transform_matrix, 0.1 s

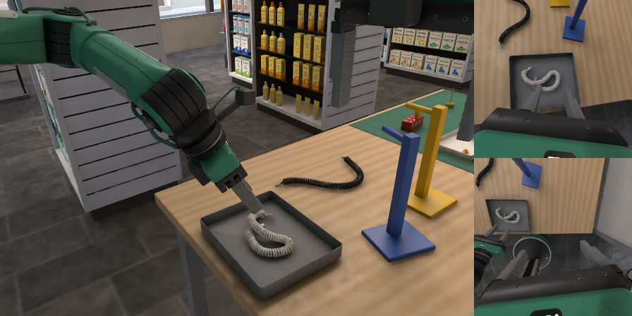R 527 -415 352, 0 0 -100, 0 -100 0, 110. L 554 -180 132, 44 -22 -87, -44 -90 0, 46. Camera 206 -553 476, 58 66 -47, 73 -68 -5
right matrix: 1.000 0.001 -0.002 0.527 0.001 -1.000 0.002 -0.415 -0.002 -0.002 -1.000 0.352; gripper: 0.110
left matrix: 0.783 -0.439 0.441 0.554 -0.380 -0.899 -0.220 -0.180 0.493 0.004 -0.870 0.132; gripper: 0.046

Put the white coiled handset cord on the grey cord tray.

right matrix: 1.000 0.001 -0.001 0.526 0.001 -1.000 0.001 -0.415 -0.001 -0.001 -1.000 0.352
left matrix: 0.815 -0.439 0.377 0.556 -0.399 -0.898 -0.184 -0.165 0.420 0.000 -0.908 0.168
